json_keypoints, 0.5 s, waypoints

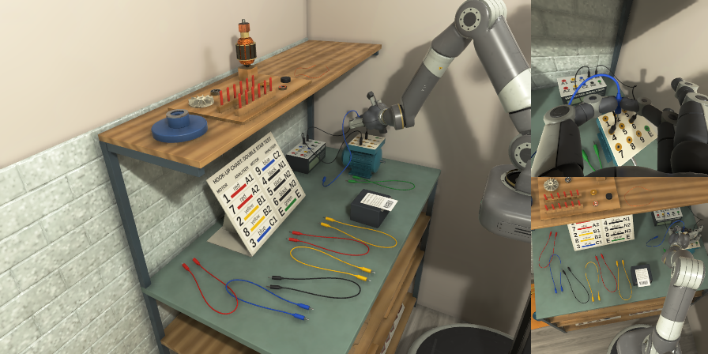R 671 -331 268, 74 -57 -35, -54 -82 19, 3, tips 0 -15 157, 30 94 176, 0 11 159, -30 94 176. Base. Camera 160 1200 910, 47 -73 -49, -86 -51 -6
{"arm": {"points": [581.7, -263.2, 310.3, 677.1, -322.1, 266.1, 664.9, -340.7, 270.4], "thumb": [0.0, -15.4, 156.7], "index": [30.3, 94.2, 176.3], "middle": [0.0, 10.6, 159.4], "ring": [-30.3, 94.4, 176.2]}, "base": [0.0, 0.0, 0.000]}

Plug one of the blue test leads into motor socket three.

{"arm": {"points": [612.7, -325.0, 247.0, 704.2, -395.5, 213.0, 691.0, -410.4, 214.1], "thumb": [0.0, -1.3, 148.2], "index": [30.3, 94.0, 176.4], "middle": [0.0, -13.1, 143.6], "ring": [-30.3, 94.1, 176.3]}}
